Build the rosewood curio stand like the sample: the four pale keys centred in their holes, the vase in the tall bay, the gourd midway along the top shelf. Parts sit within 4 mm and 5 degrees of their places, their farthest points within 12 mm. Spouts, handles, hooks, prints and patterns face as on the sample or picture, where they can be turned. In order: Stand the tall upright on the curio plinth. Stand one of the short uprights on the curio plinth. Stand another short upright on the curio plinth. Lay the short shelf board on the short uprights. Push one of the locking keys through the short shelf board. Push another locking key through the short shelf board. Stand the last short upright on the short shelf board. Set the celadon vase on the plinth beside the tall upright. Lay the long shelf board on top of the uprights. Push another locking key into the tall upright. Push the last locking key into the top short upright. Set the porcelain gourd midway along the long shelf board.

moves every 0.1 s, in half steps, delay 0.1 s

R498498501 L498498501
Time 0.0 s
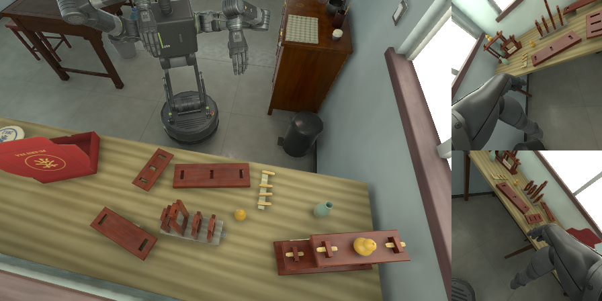C558 R419652488500600500521500402096t515488623i521606624m504606625r487607622l472604602e336619501 L508661464500600500479500598096t515512623i521394624m504394625r487393622l472396602e544654542

R497492504e502502492 L497490504
R497478506e508502482 L496476505e494500489
R497462506497500499500e511496478 L497458506497500499500e490494485
R497450506e514488479 L497448506e486486483
R497444504e514480483 L497440504e483474486
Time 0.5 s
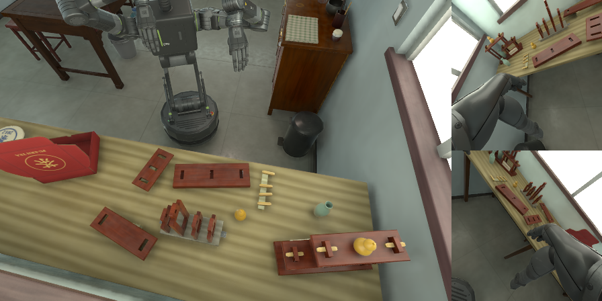C558 R418647489500600499521499402096t515488623i521606624m504606625r487607622l472604602e337618498 L508656465500600499479501598096t515512623i521394624m504394625r487393622l472396602e543653540

R497444504e510474490 L496442502e483468489
R498450501e506472494 L498450501e485466494
R497456499e505472497 L498458501e489468497
R497458499e504472498 L498460501e489470497
R497458499e504470498 L497456499e487470493
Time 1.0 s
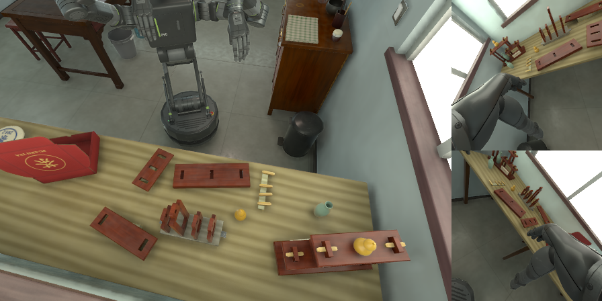C558 R418634489500600499521499402096t515488623i521606624m504606625r487607622l472604602e340612496 L508643465500600499479501598096t515512623i521394624m504394625r487393622l472396602e539646538

R498456501e505468497 L497454499e485468494
R500454500e505468497 L497454499e485466494
R499458498e507472496 L500460500502500499500e487472493
R499470498502500499500e505478493 L499470498e487482493
R499484498e504492491 Le488496491
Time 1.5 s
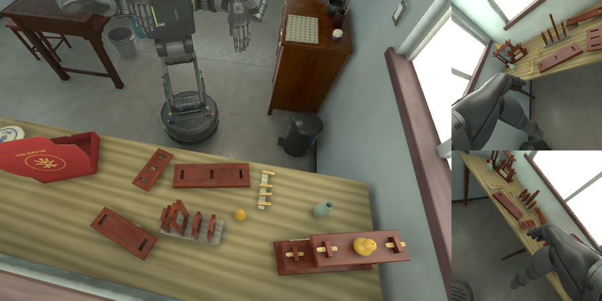C558 R419625488500600499521499402096t515488623i521606624m504606625r487607622l472604602e341604496 L508634465500600500479501598096t515512623i521394624m504394625r487393622l472396602e536638537

Re503500494 L497496499
hold
L499496503500500500500
hold
L497494504
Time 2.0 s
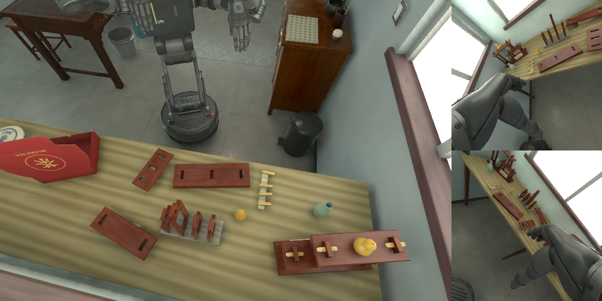C558 R419623488500600500521500402096t515488623i521606624m504606625r487607622l472604602e342604494 L509633464500600500479500598096t515512623i521394624m504394625r487393622l472396602e535638535

B501500500
R496498502 B505502499
B511505497
B518509496
B525512495
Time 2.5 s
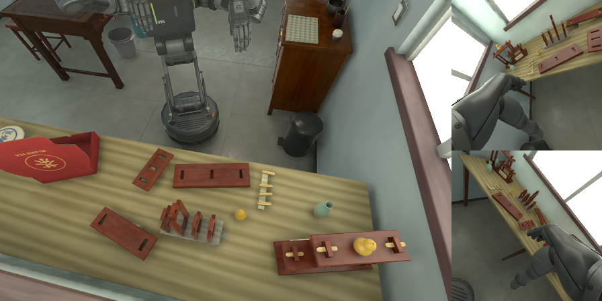C558 R419623486501600500521500402096t515488623i521606624m504606625r487607622l472604602e342604493 L509632462500600500479500598096t515512623i521394624m504394625r487393622l472396602e536637533

R504500495501500502500 B532515493
B538517492
B543520491
B547522490
B551524489
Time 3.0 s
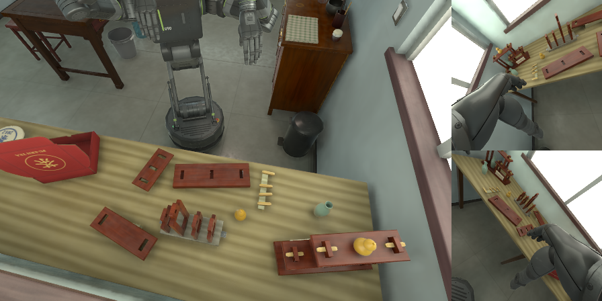C558 R430623468500600500518500402096t515488623i521606624m504606625r487607622l472604602e352603479 L519632441500600500482500598096t515512623i521394624m504394625r487393622l472396602e546637514

B556526488
B559527487
B562528486
B563528486
B564529486
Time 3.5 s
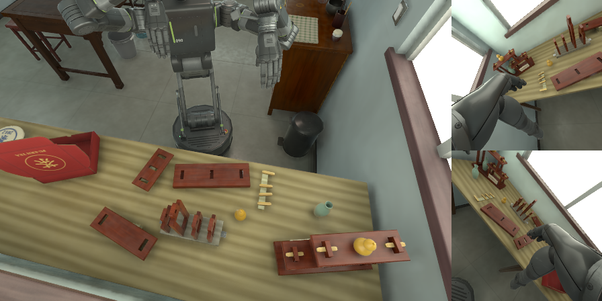C558 R444623443500600500514500401096t515488623i521606624m504606625r487607622l472604602e367603455 L531632413500600500486500599096t515512623i521394624m504394625r487393622l472396602e563637481

B565530486
B564530486
B564529487
B561528487
B559527487
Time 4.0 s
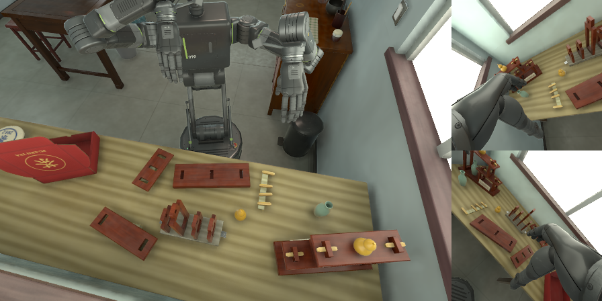C558 R460623408500600500508500400096t515488623i521606624m504606625r487607622l472604602e383603427 L546632372500600500492500600096t515512623i521394624m504394625r487393622l472396602e580637443

B555525488
B552524489
B547522490
B542519491
B536516492
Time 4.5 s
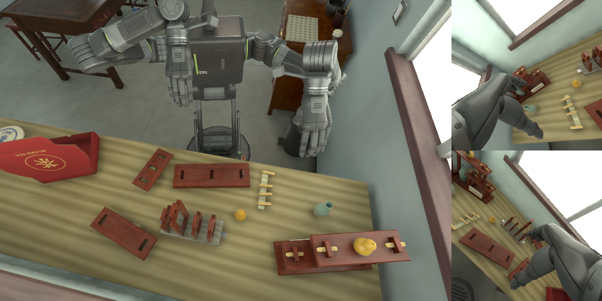C558 R471623381500600500504500400096t515488623i521606624m504606625r487607622l472604602e395603403 L556632342500600500496500600096t515512623i521394624m504394625r487393622l472396602e593637410

B531514493
B524512495
B518509496
B511505497
hold
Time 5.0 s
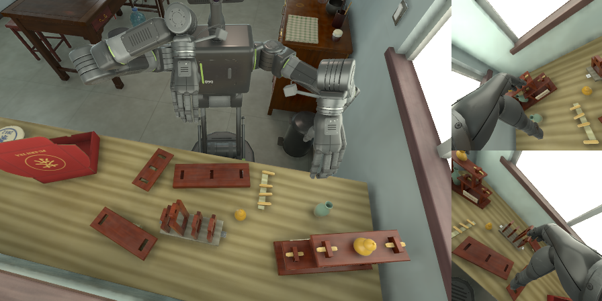C558 R476623368500600500502500400096t515488623i521606624m504606625r487607622l472604602e401603390 L560632327500600500498500600096t515512623i521394624m504394625r487393622l472396602e599637393

hold
hold
hold
hold
hold
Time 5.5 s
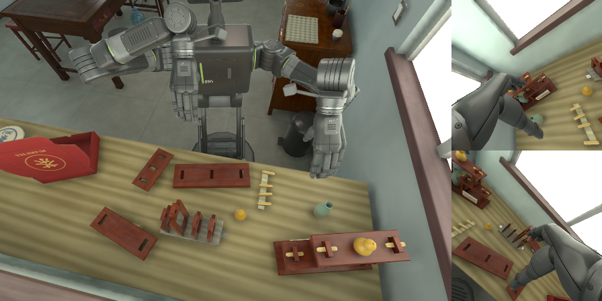C558 R475623368500600500502500400096t515488623i521606624m504606625r487607622l472604602e402603389 L559632327500600500498500600096t515512623i521394624m504394625r487393622l472396602e599637391

hold
hold
hold
hold
hold
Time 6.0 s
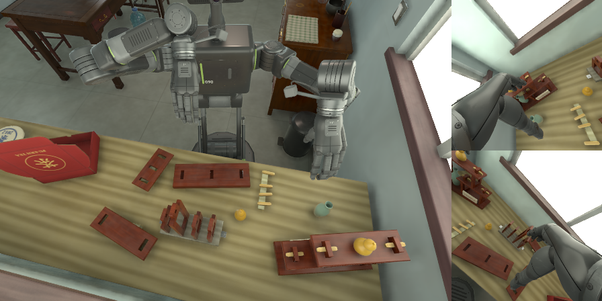C558 R476623368500600500502500400096t515488623i521606624m504606625r487607622l472604602e402603389 L559632327500600500498500600096t515512623i521394624m504394625r487393622l472396602e599637391

hold
Li499500500m500507500r500502500
Li497500500m500533494r500520501l501508504
Li495500500m501556473r501552487l503537506
Li495500500m502552456r502563458l507561486
Lm502530460r502544447l506556457
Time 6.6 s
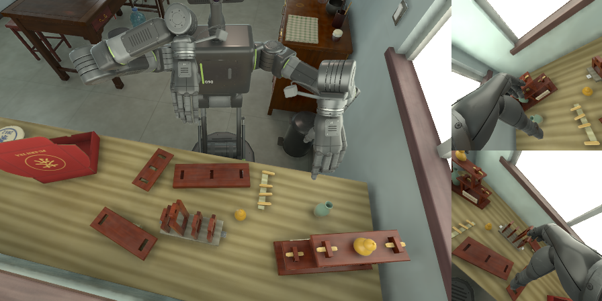C558 R476623368500600500502500400096t515488623i521606624m504606625r487607622l472604602e402603389 L559632327500600500498500600080t515512623i517395624m505439611r488430617l473419609e599637391

Lm501509477r502516459l505528452
Lm501503491r501502485l501504470
Lm500500494r500500498l500499493
Lr500500498l500500498
Lr500499497
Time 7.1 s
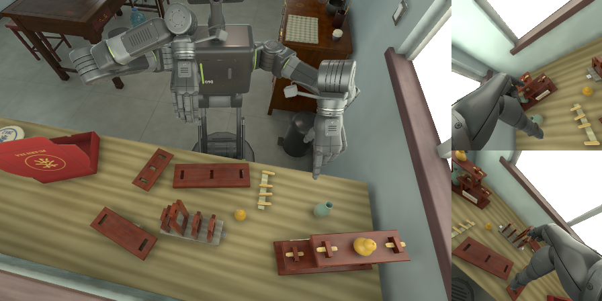C558 R476623368500600500502500400096t515488623i521606624m504606625r487607622l472604602e402603389 L559632327500600500498500600072t515512623i515395624m506457576r490460570l479461562e599637391

Ri499500500m500490500r500497501 Ll500500498
Ri497500500m500466493r500476499l501488505 Lr500500498
Ri495500500m501445471r501442481l505457504
Ri495500500m502450457r502439455l507437481
Rm502471461r502460450l506449455
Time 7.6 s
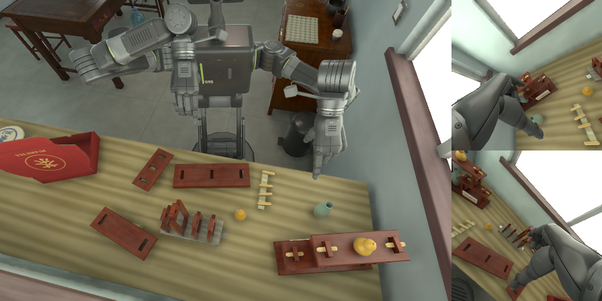C558 R476623368500600500502500400080t515488623i517605624m505561609r487564614l475577609e402603389 L559632327500600500498500600072t515512623i515395624m506456574r490460566l479461560e599637391

Rm501491479l502477457
Rm501498492r501499488l500497475
Rm500500494l500500494
Rr501501495l501500496
hold
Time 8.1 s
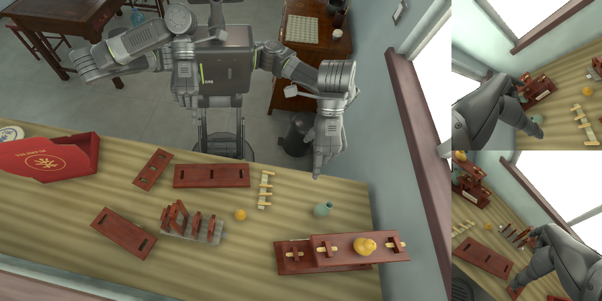C558 R476623368500600500502500400072t515488623i515605624m506544576r490540571l478538562e402603389 L559632327500600500498500600072t515512623i515395624m506456574r490460566l479461560e599637391

hold
hold
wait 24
R491510480500502500500t500504501i500491502e489496508 L504522511500502500500t500496501i500509502e522506520
R485524451500504500500t500509502i500485502e477492517 L511548524500504500500t500491502i500515502e542520536
R477538424500508500500t500511501i500484501e474502514 L517578536500508500500t500489501i500516501e556542552
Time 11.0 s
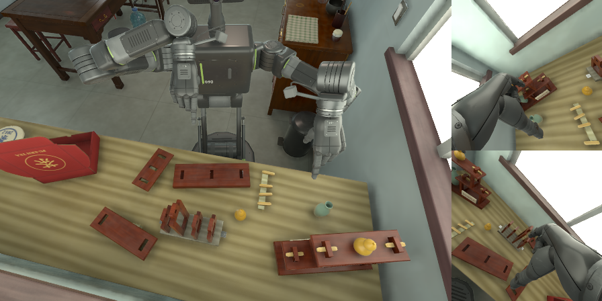C558 R475625365500600501501501400067t515490624i515601625m506544574r490541566l479539560e401603389 L560635328500600500499500600068t515510624i515399625m506456574r490460566l479461560e600638392

R474544410500508500500t500513500i500488500e479520500 L521594543500510500500t500487500i500512500
R470548400499510498500t500511500i500496500 L524602544500510500500t500489500i500509500
R470550398497510499500t500511500i500495500 L524600544500510500500t500489500i500505500
R468550399497510499500t500506501i500491500m500500499l500500499 L523602547500510500500t500497500i500504500
R469550401498510501500t500501500i500499500m500499500l500501500 L521602548500510500500t500487500i501514499m500500498r500500498l500499498
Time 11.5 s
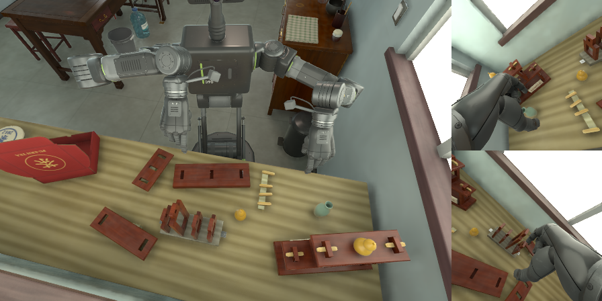C558 R469636342500600501493501400042t515507625i515585626m506544574r490541566l479539560e397608389 L566659337500600500507500600041t515493625i515417626m506456574r490460566l479461560e614650407

R469548401498510501500t500502500i500497500l500501500 L521600548501510502500t500498500i500501500m500501500r500499500l500499500
R470550400497510499500t500513499i501489499m500500498r500500498l500500499 L523602547501510502500t500493500i500506500r500500499
R470552400499510498500t500499500i500501500m500501500r499500500l500499500 L525602546500510500500t500502500i499493500m500500501r500500501l500500501
R471554402499510498500t500501500i500501500 L524602544500510500500
R472560406498508501500t499495500i499508500m500500501r500500501l500500501 L522602545500510500500
